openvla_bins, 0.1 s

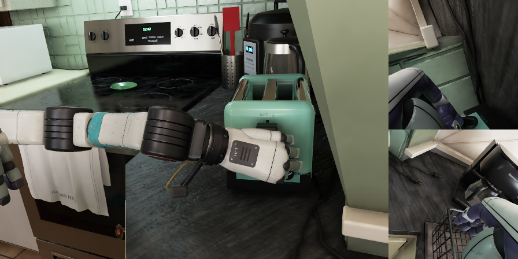R -212 42 311, 8 93 36, 92 8 -39, 93, tips 15 -10 122, 21 103 119, 4 105 123, -13 105 119, -28 101 98. L 157 66 577, 65 12 75, -73 -19 66, 0, tips 22 -45 80, 18 -48 119, 6 -36 87, -9 -31 78, -19 -32 71. Camera 351, -8 -93 -36

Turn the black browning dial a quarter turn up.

128 128 128 128 128 128 255 128 128 128 128 128 128 128 128 128 128 128 128 128 128 128 129 128 128 128 128 128 0 128 128 128 128 128 128 128 128 128 128 128 128 128 128 128
